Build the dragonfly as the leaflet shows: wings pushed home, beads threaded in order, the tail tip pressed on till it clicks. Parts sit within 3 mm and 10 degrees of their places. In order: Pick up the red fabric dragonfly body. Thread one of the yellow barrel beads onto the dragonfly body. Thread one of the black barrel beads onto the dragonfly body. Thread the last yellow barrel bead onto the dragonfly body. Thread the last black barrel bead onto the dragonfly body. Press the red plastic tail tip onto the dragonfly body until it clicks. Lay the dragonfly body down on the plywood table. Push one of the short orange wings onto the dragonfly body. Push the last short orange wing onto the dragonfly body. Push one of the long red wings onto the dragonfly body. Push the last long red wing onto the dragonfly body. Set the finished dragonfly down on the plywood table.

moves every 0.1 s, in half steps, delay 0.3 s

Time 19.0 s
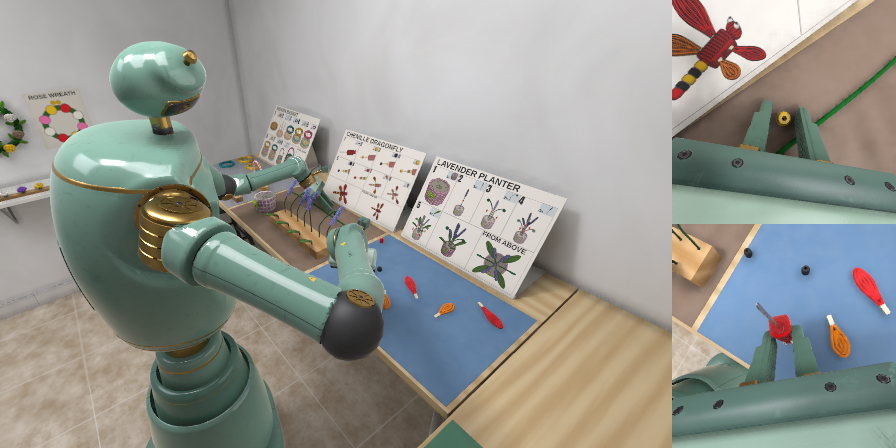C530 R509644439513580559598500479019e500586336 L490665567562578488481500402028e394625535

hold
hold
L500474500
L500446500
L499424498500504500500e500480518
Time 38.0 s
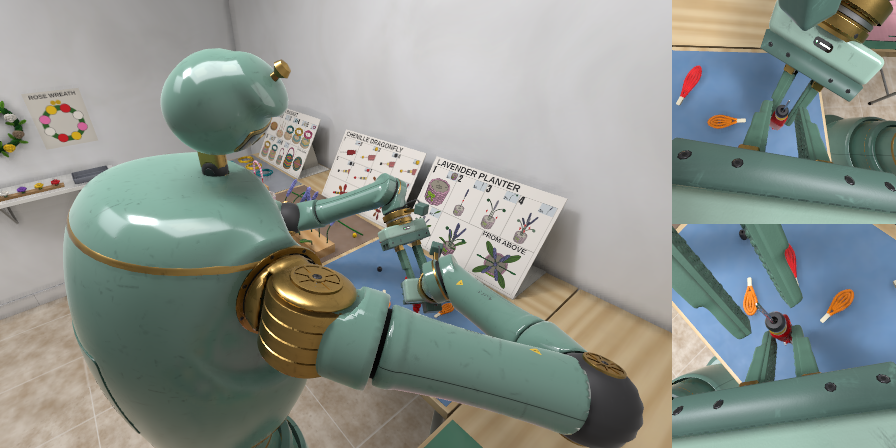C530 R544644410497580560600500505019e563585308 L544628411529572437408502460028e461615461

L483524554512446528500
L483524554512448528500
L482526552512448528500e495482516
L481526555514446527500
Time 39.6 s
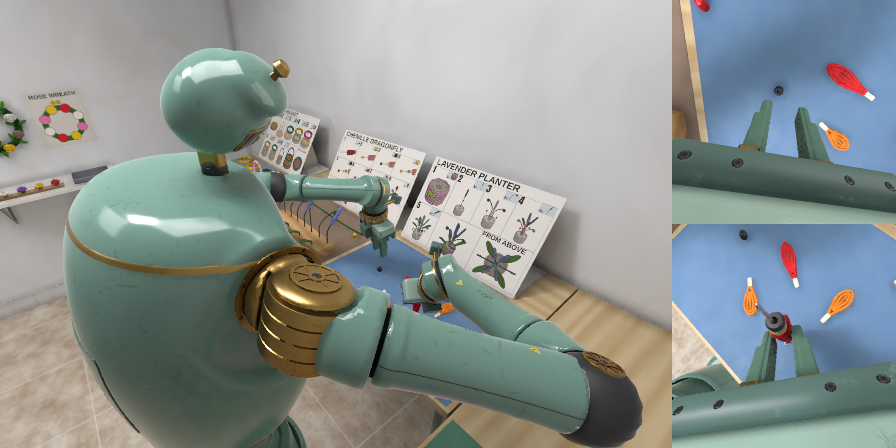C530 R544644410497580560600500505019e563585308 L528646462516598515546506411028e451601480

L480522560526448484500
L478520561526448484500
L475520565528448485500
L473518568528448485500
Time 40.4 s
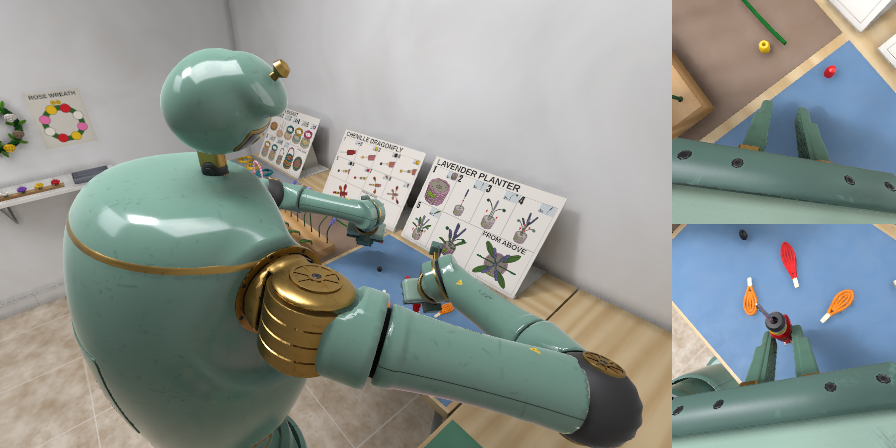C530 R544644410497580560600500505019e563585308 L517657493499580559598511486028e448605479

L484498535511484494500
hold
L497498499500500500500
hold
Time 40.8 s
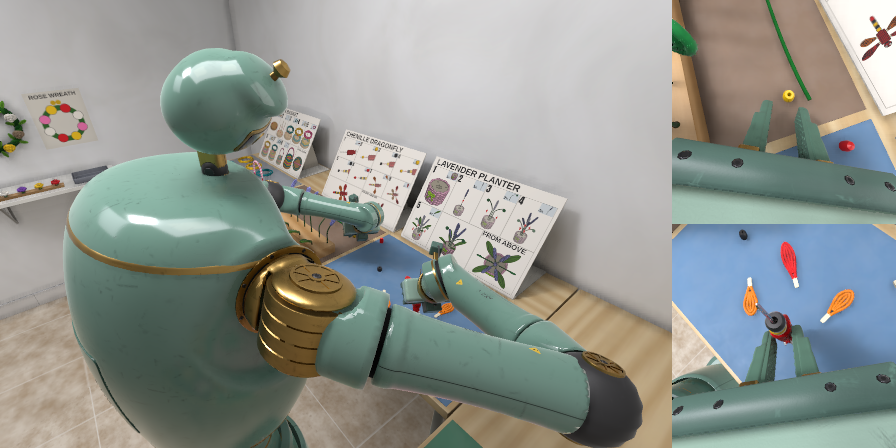C530 R544644410497580560600500505019e563585308 L511659509486571569598501519028e447607479

L501502502
L504512516
L504522529
L501524529
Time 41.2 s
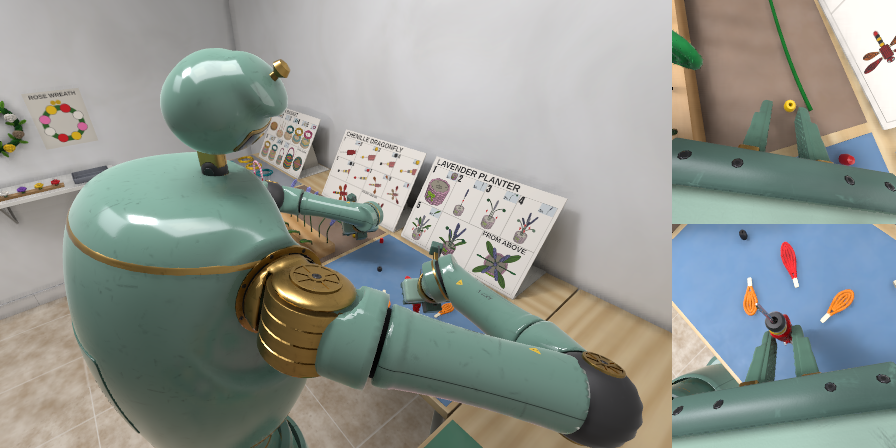C530 R544644410497580560600500505019e563585308 L510659510485570570598500521028e447607479

L498520522
L498512513
hold
hold
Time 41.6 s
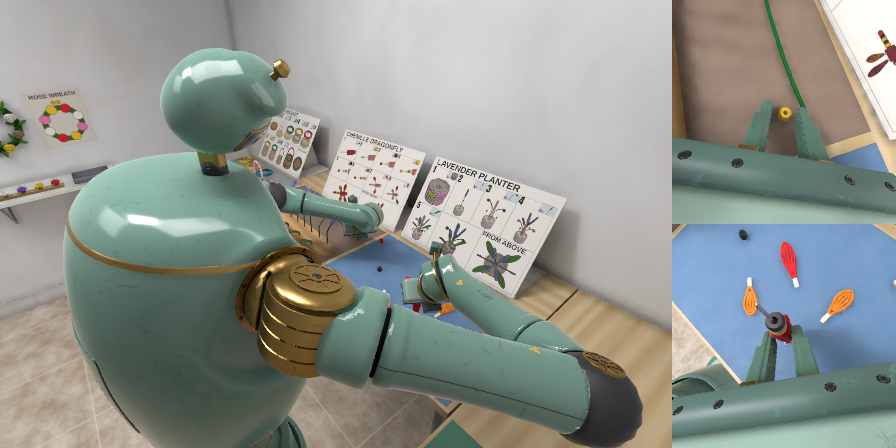C530 R544644410497580560600500505019e563585308 L511663515485570570598500521028e448607478

L497498499500500500472
hold
hold
L500500500
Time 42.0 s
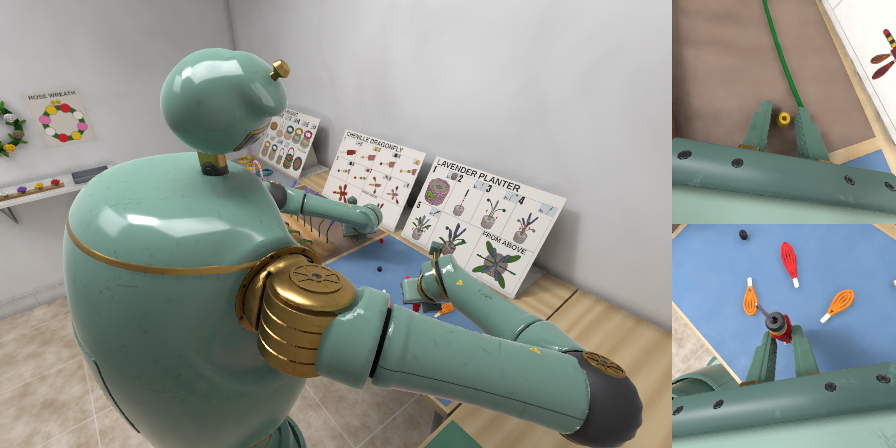C530 R544644410497580560600500505019e563585308 L511664517485570570598500521028e449607478

hold
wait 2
L502478483e499490507
L508458464498502501500
L516460449495510503500
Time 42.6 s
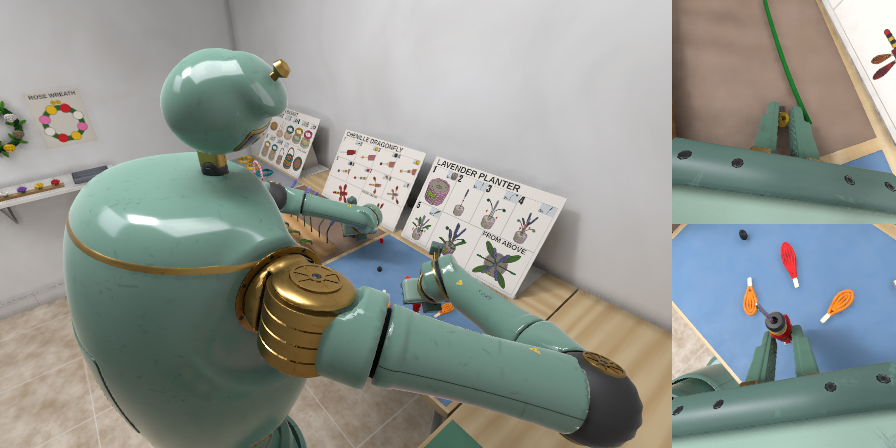C530 R544644410497580560600500505019e563585308 L511664517485570570598500521014e448607478

L526472432489520506500
L532480423481534512500
L534484417476546515500
L531480421474552516500e500484509
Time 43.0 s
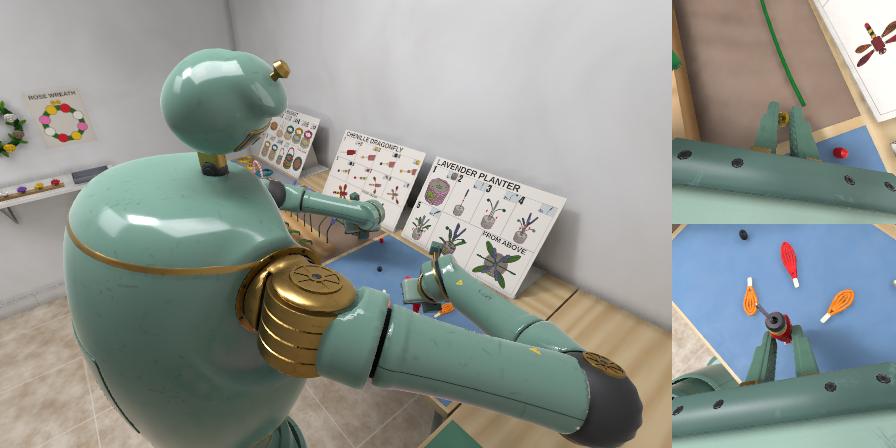C530 R544644410497580560600500505019e563585308 L513658510488571569599501517014e448606479

L526476428473554517500
L522474434470554516500
L521472437470554516500
L519472436471554517500
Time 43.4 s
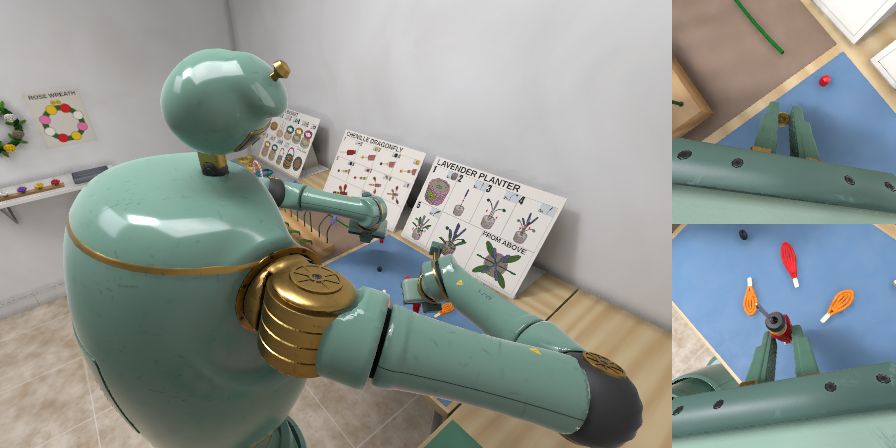C530 R544644410497580560600500505019e563585308 L520653491503582557597512478014e449604479

L519470436472556515500
L519470436474556511500
L518470434477558508500
L519468436478558505500
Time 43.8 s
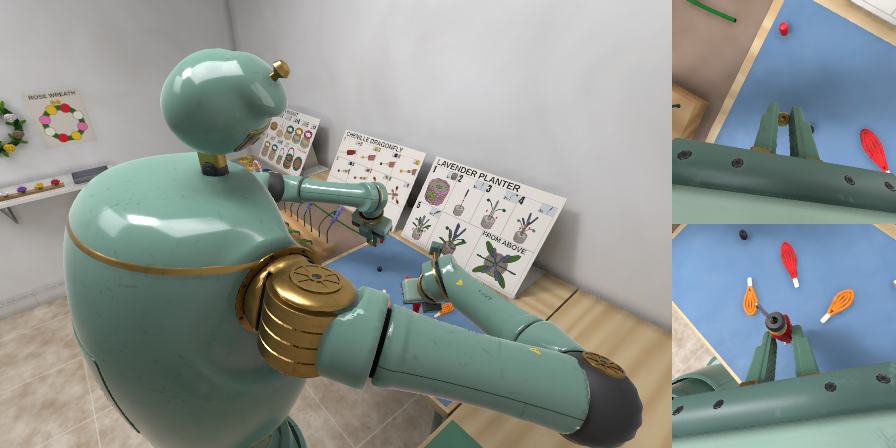C530 R544644410497580560600500505019e563585308 L524648478510592538580515442014e450601481

L520468438479558499500
L520468438481560494500
L517468437484560490500
L518468439485558488500
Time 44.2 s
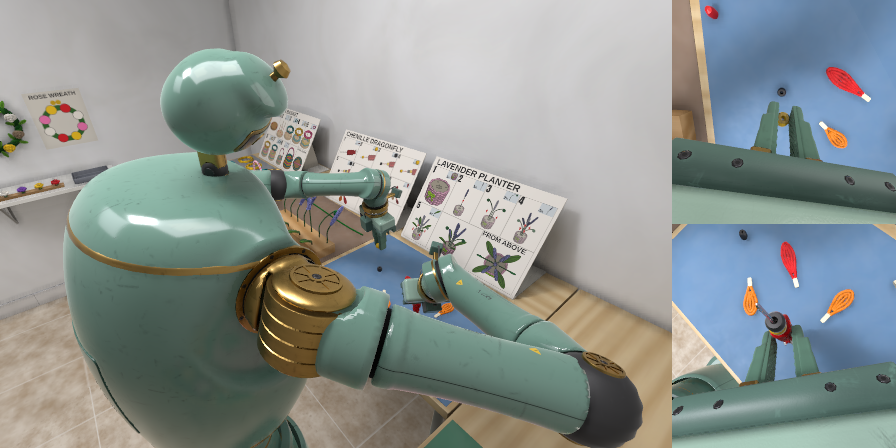C530 R544644410497580560600500505019e563585308 L528642464516598515546506412014e452599481

L519468441485558483500e506520486
L518470443487558480500e502526483
L516470444488556477500e502524483
L516468444486554473500
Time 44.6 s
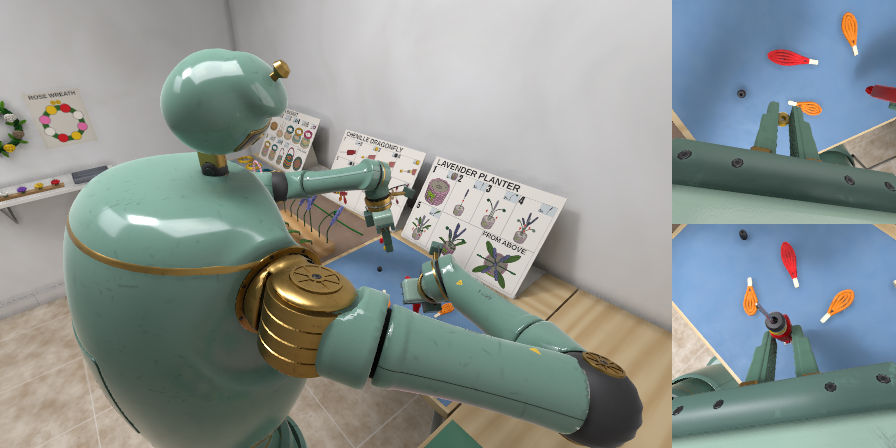C530 R544644410497580560600500505019e563585308 L533634449525596490496491400014e453600479

L516470444485554472500
L515470447487554471500
L514468445487552471500
L513470443487552471500
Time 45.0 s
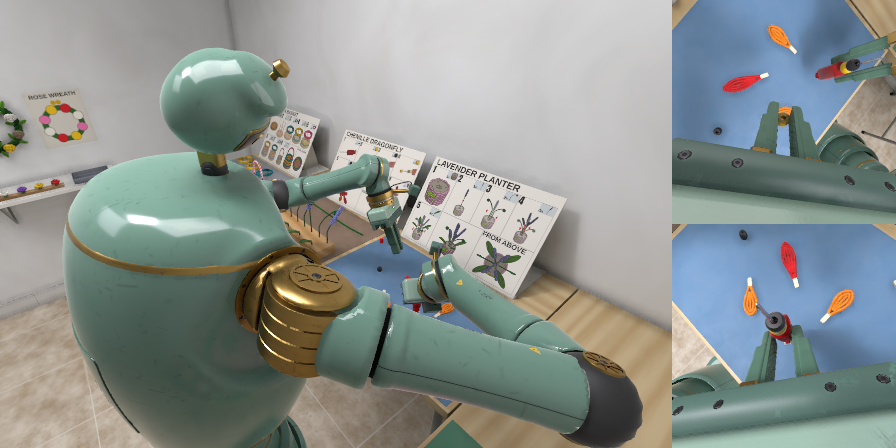C530 R544644410497580560600500505019e563585308 L536628437532590471458486410014e454605475

L514470441487552471500e524518465
L517476437490544476500e532516461
L520484435493534481500e535510459
L520492442496520488500
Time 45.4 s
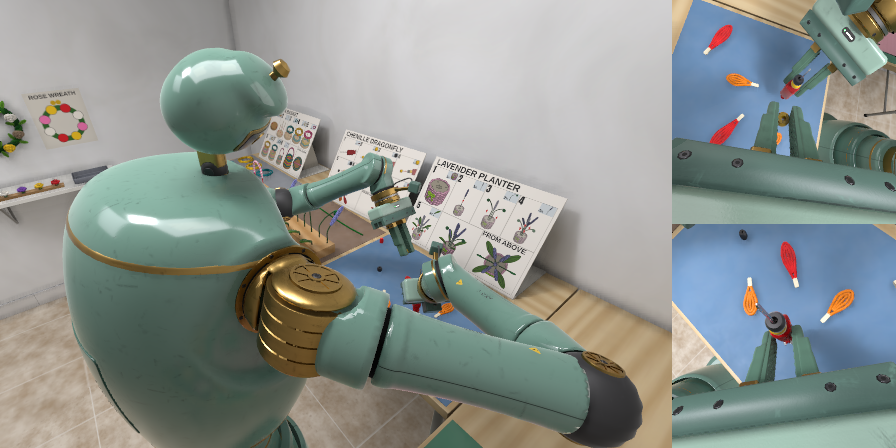C530 R544644410497580560600500505019e563585308 L540620424534577445420493441014e457609470

L516498453497508495500
L508502473499502498500
hold
hold
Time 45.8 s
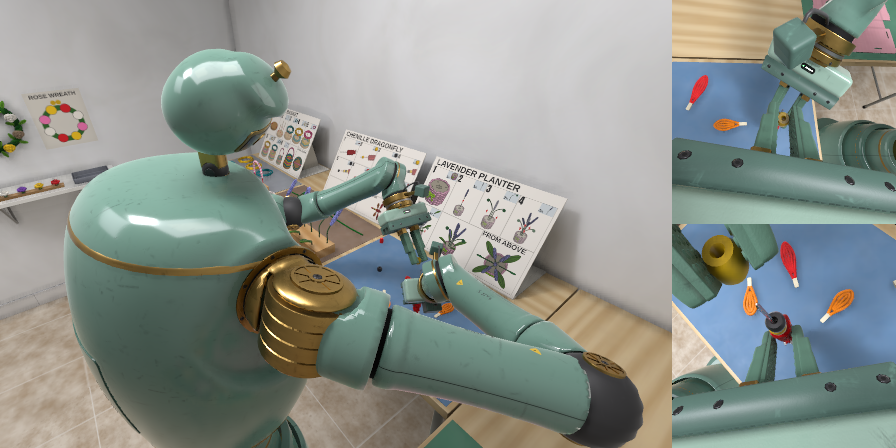C530 R544644410497580560600500505019e563585308 L544617412529570435408501460014e464612462

L498498501
hold
L500502500501500502500
L502504499504500503500
L502504499
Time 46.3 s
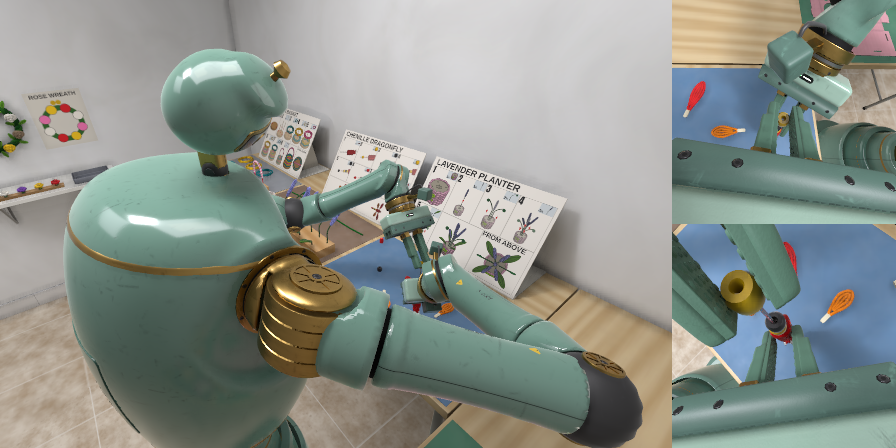C530 R544644410497580560600500505019e563585308 L545618408529570434408501461014e465612460

L499506498
L499508498
L500512500
L500520500
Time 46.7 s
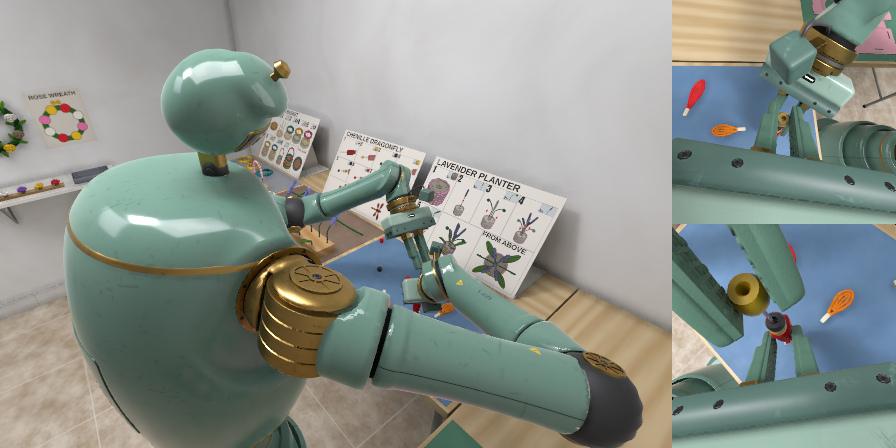C530 R544644410497580560600500505019e563585308 L545618408528571436408501461014e466611459

L497528499
L497528499
L498526501
L500516500
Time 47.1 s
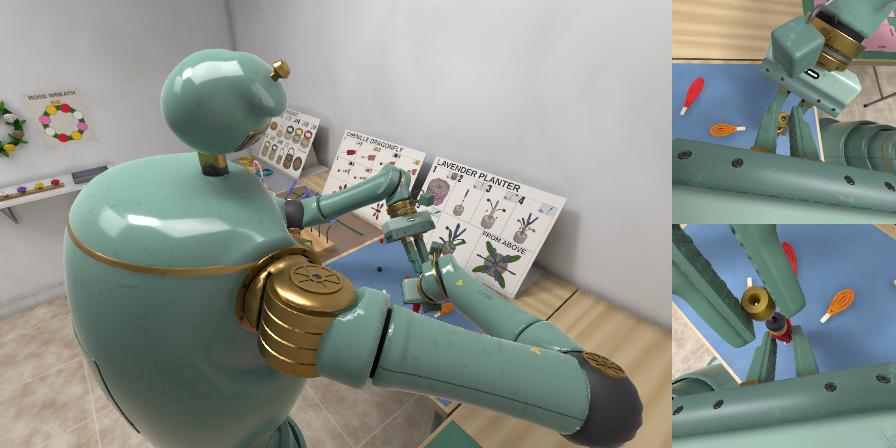C530 R544644410497580560600500505019e563585308 L545622408528571436408501461014e465613459

L500506500500500500514
hold
hold
hold
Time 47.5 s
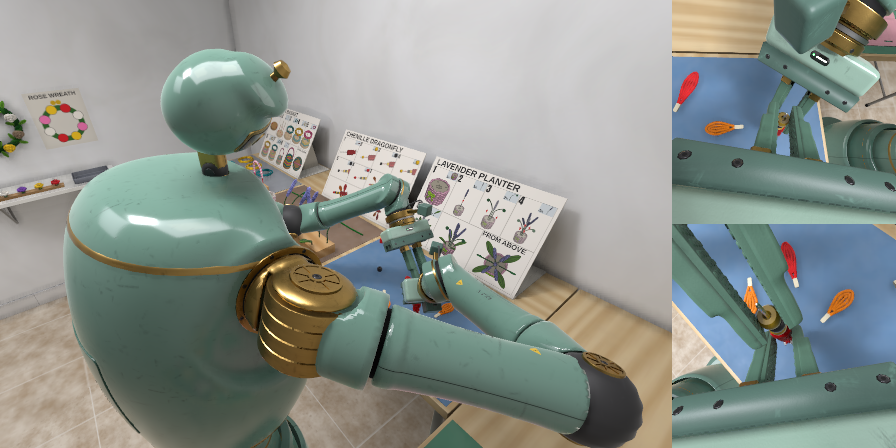C530 R544644410497580560600500505019e563585308 L545627408528571436408501461014e464616457

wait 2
L490480516
L483466536500496500510
L479480554500484500500
L474506563500470500500e445524529
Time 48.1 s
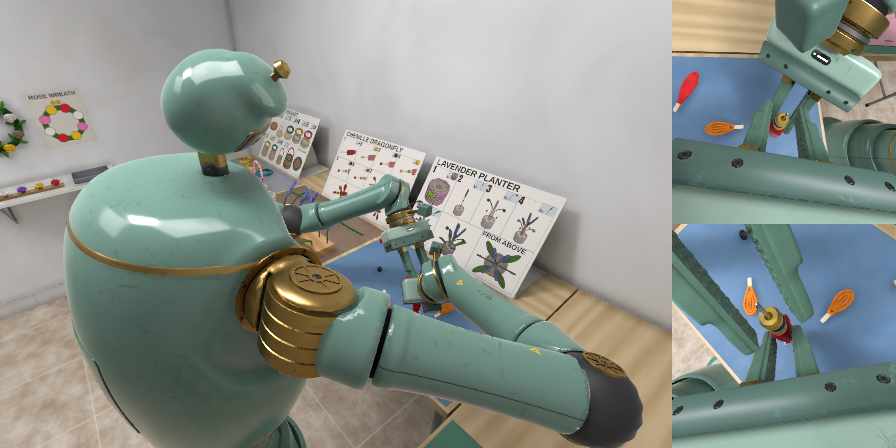C530 R544644410497580560600500505019e563585308 L545627408528571436408501461028e464616457

L473532570500456500500e426544518
L474548572498448501500e415550510
L473556573498444501500e414550504
L474556575500444500500e417546496
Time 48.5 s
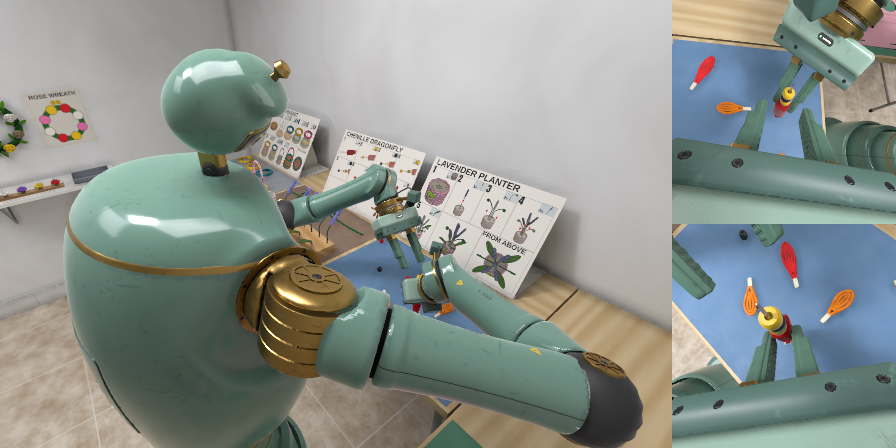C530 R544644410497580560600500505019e563585308 L541624420536571440414501449038e456617464

L472556576502444499500e419542488
L472556576502444499500e425536481
L470556577500444500500e431534475
L469556575500446500500e440530471
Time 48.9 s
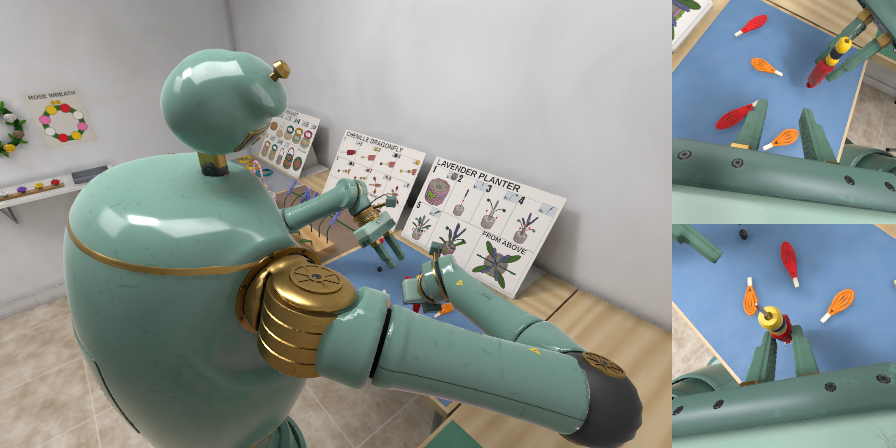C530 R544644410497580560600500505019e563585308 L536634434555571456438500422038e438627466

L472554571502450499500e449528468
L474546563502454499500
L477538550500460500500
L482530539500470500500
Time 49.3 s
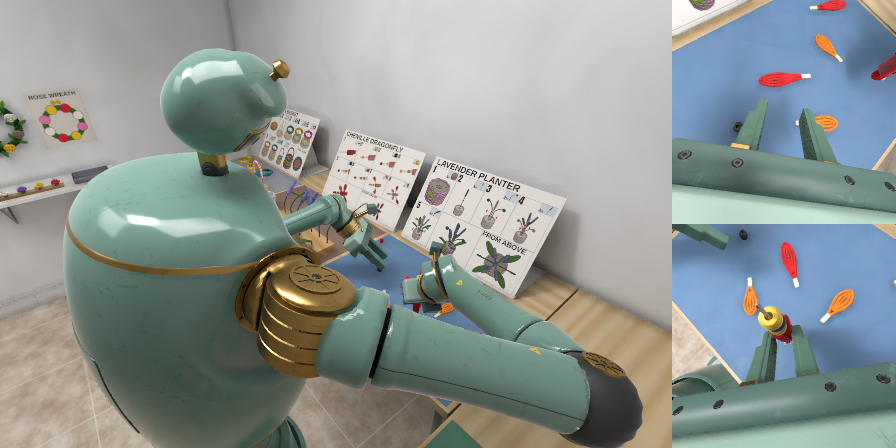C530 R544644410497580560600500505019e563585308 L529649454570571486481500402038e422635461

L491516521500484500500
hold
L500500500
hold
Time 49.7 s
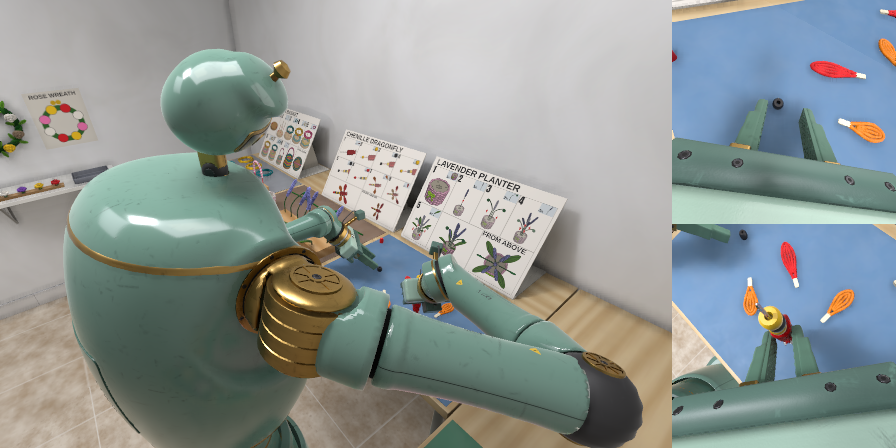C530 R544644410497580560600500505019e563585308 L524657466571570507511499401038e415639455

L502502499
L516514501
L530528502
L529528503
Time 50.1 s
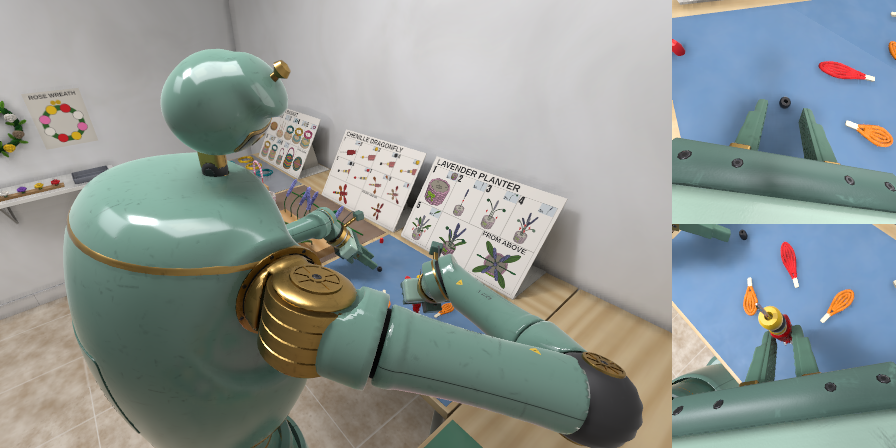C530 R544644410497580560600500505019e563585308 L524658467571570509513499401038e415639454

L522520502
L512510501
hold
L500500500
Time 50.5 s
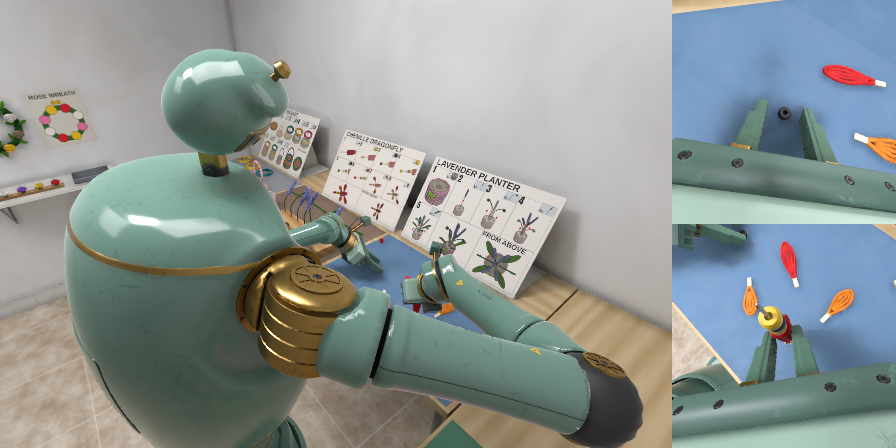C530 R544644410497580560600500505019e563585308 L529663467570570509513499401038e419639453

L500500500500500500462
hold
hold
hold
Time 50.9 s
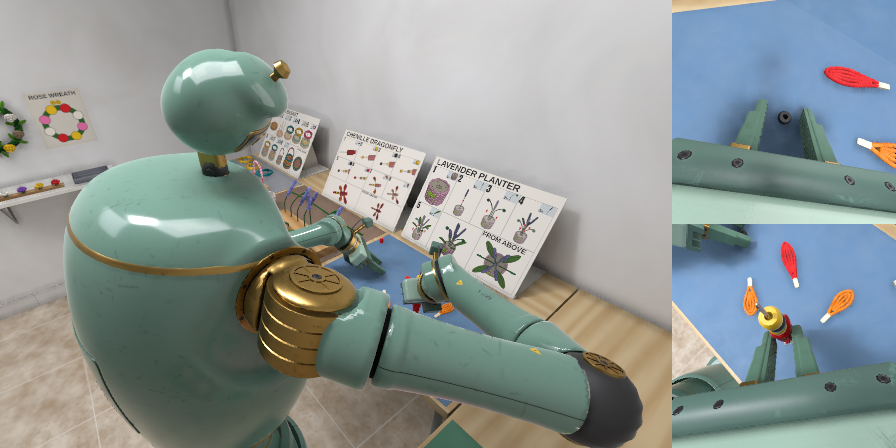C530 R544644410497580560600500505019e563585308 L530665467570570509513499401035e420639453

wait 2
L502472495500504500500
L503444485500510500500
L510434463501526502500
L518434439500544500500
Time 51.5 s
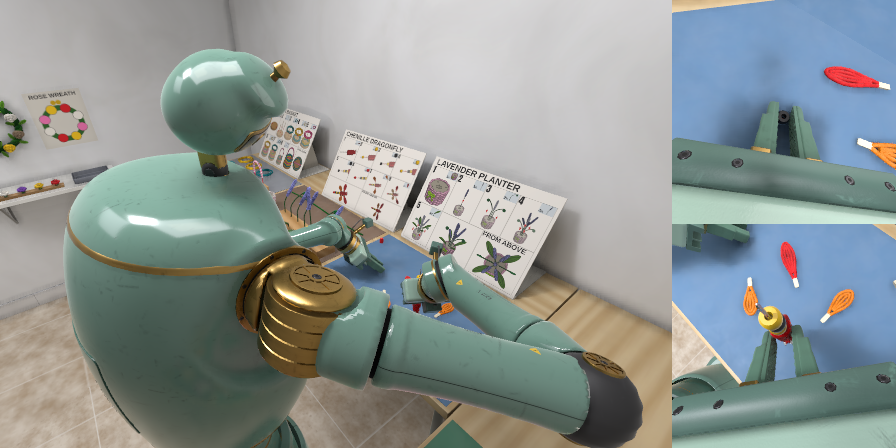C530 R544644410497580560600500505019e563585308 L530664467570571509513499401014e421639453

L519432425500556500500
L519432416500562500500
L520430413498564501500e560462529
L520430413498566501500
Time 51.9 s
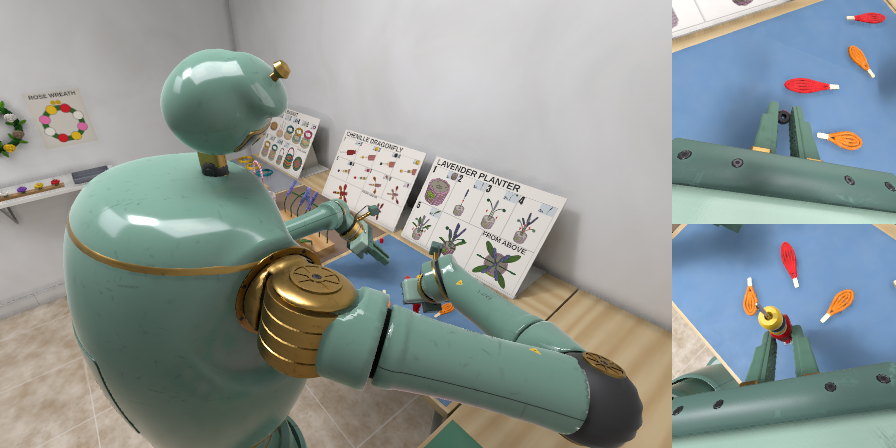C530 R544644410497580560600500505019e563585308 L533651459571570496494500400014e425636458

L518430414498566501500
L516430415498564501500
L516432417500562500500
L517438419500558500500
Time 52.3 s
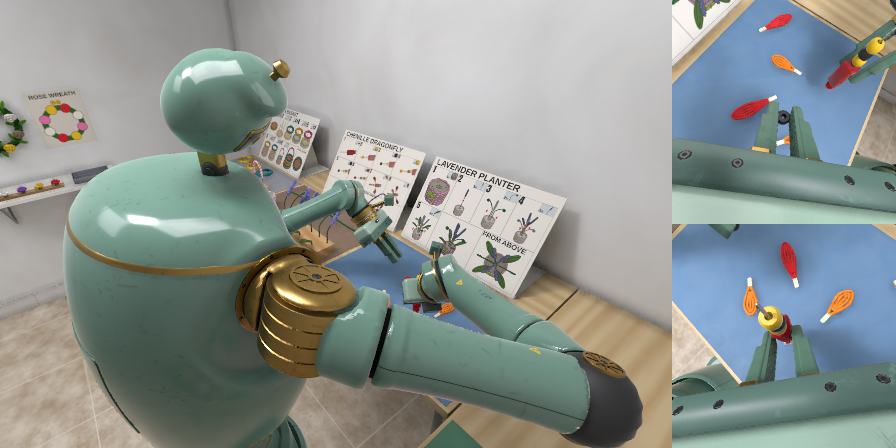C530 R544644410497580560600500505019e563585308 L537634438558571460443501418014e437627465

L519454425500546500500e575460475
L519470432500530500500
L519486441499514498500
L517496455499506498500
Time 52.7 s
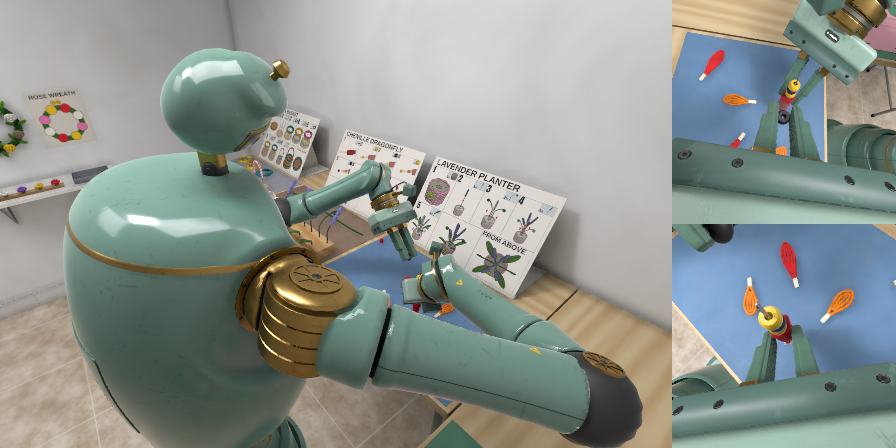C530 R544644410497580560600500505019e563585308 L541620420535571439413501451014e455615467

L509500475
hold
hold
hold
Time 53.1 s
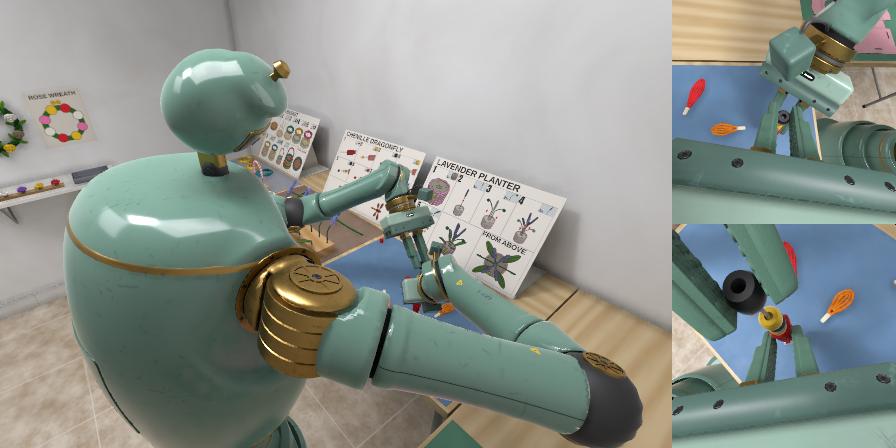C530 R544644410497580560600500505019e563585308 L545618408528571435408501461014e465611460

L499500503501500502500
L498502505504500503500
L497504504504500503500
L498506501
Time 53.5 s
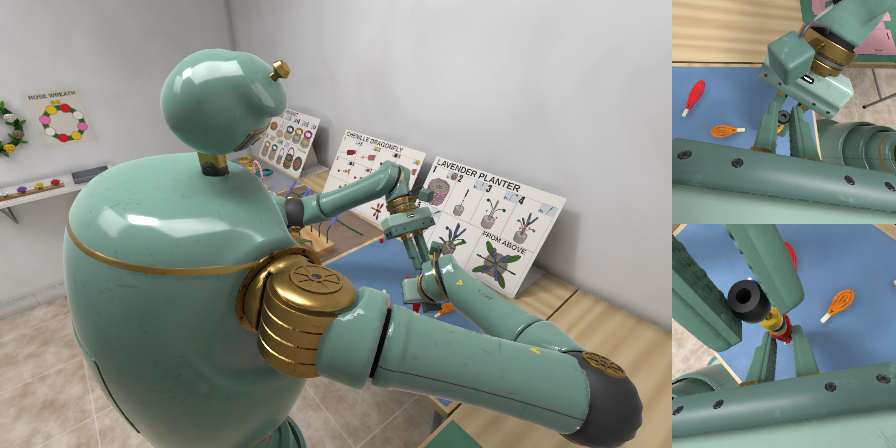C530 R544644410497580560600500505019e563585308 L545618408528571435408501461014e466612459

L500508500
L499512498
L499518498
L500524500
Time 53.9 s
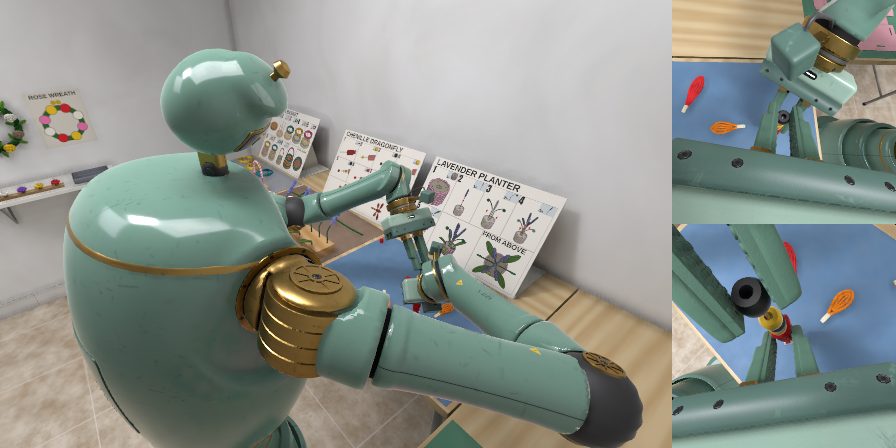C530 R544644410497580560600500505019e563585308 L545619409527572437408500461014e466611460

L498518501
L497506499500500500514
hold
hold
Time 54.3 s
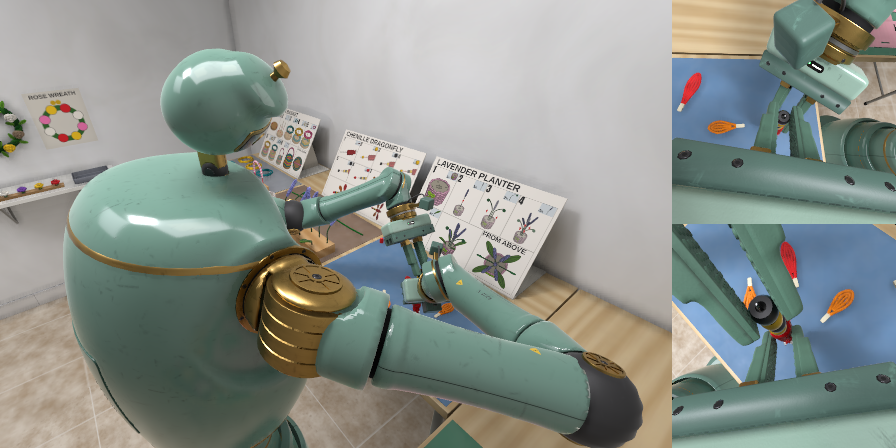C530 R544644410497580560600500505019e563585308 L545623409527572437408500461014e465613459

hold
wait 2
L491480518
L485464540500496500510
L484476560500480500500
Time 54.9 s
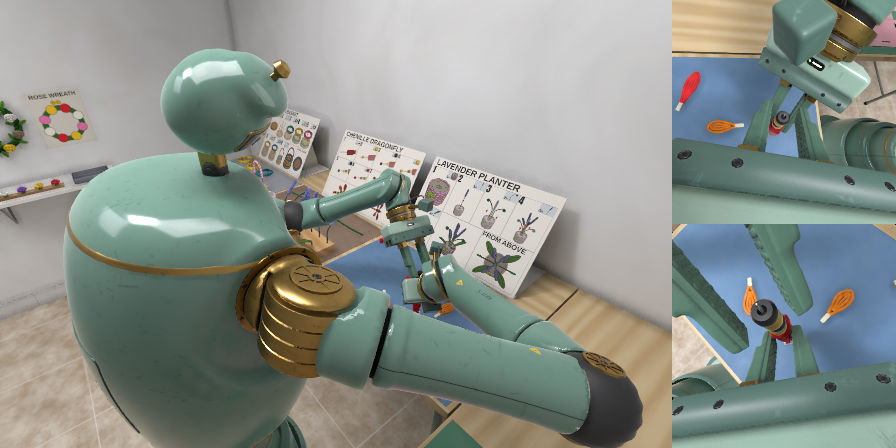C530 R544644410497580560600500505019e563585308 L545624409527572437408500461028e465614459

L488500572500462500500e450520530
L493520578499450498500
L494534580501442497500
L494538580501440497500
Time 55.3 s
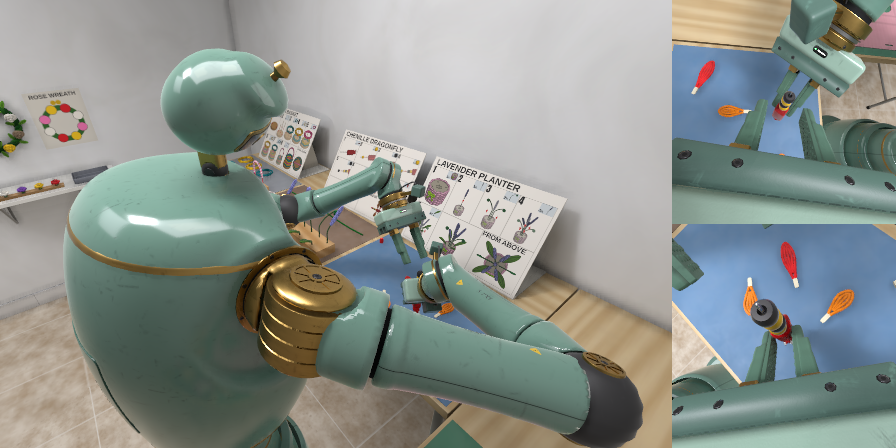C530 R544644410497580560600500505019e563585308 L542620419534572440413500451038e461612464

L493538582499440498500
L493538582502440499500e447536494
L492538583502440499500e454536486
L492538583501440497500
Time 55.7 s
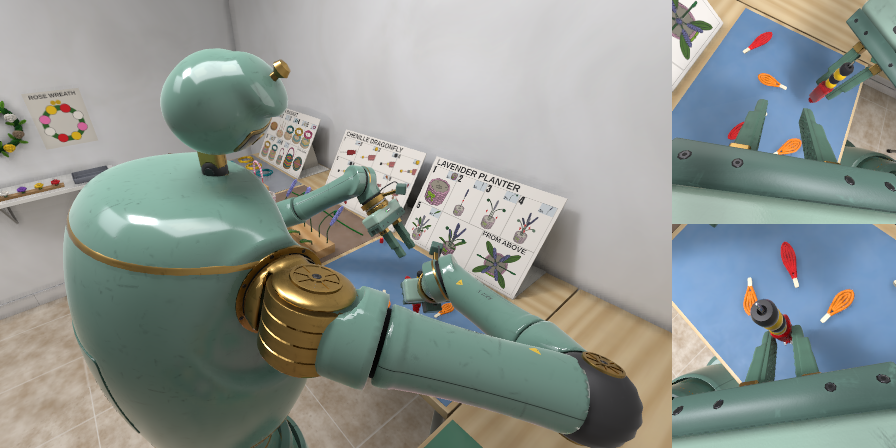C530 R544644410497580560600500505019e563585308 L541626435555572457438501422038e447620468

L490540584501440497500
L488540585501440497500
L487540583502438499500
L485538584502438499500
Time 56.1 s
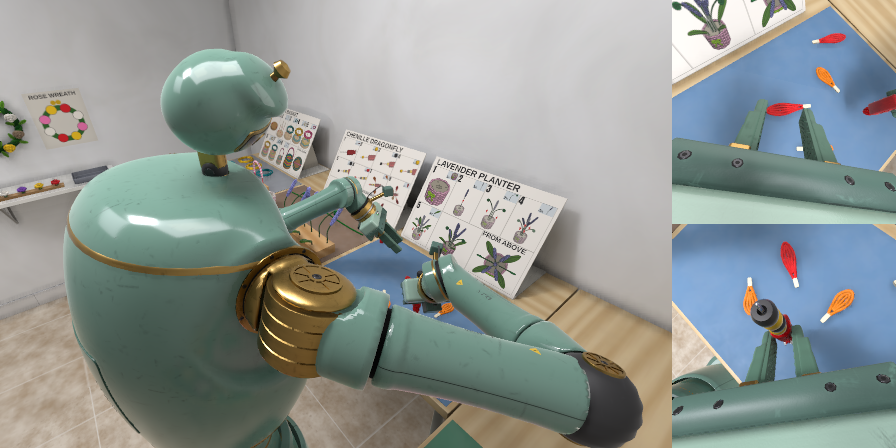C530 R544644410497580560600500505019e563585308 L540636456570571490485501401038e436627466

L485538584502438499500
L484540583502440499500
L482540582502440499500
L483538579501442497500
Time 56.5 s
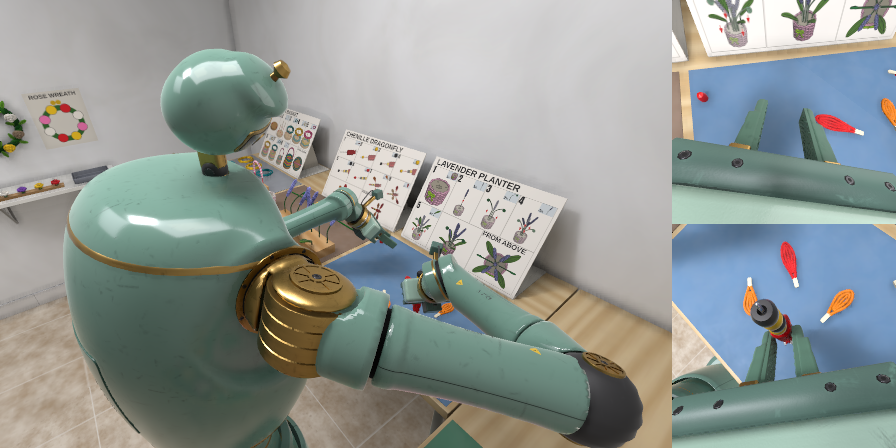C530 R544644410497580560600500505019e563585308 L537643473569570519526501403038e432632461

L482534573501444497500
L483528558500454500500
L487522545501464502500
L494512523501480502500
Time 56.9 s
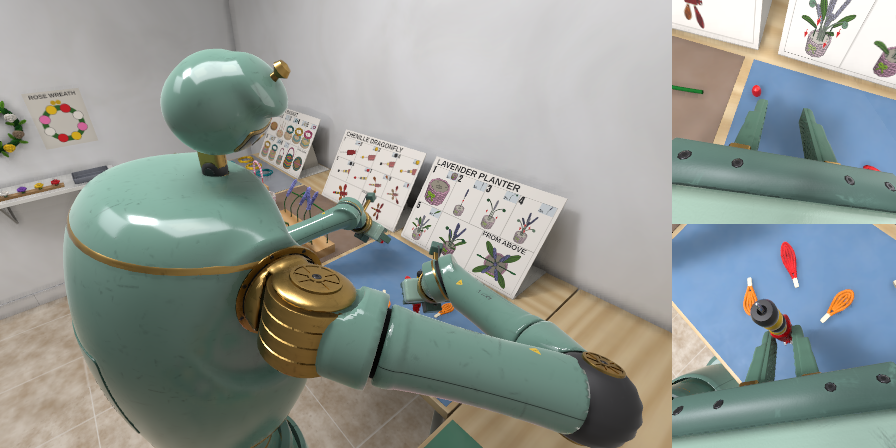C530 R544644410497580560600500505019e563585308 L533653494552569550570500428038e435635455

L498504505500494500500
hold
hold
hold
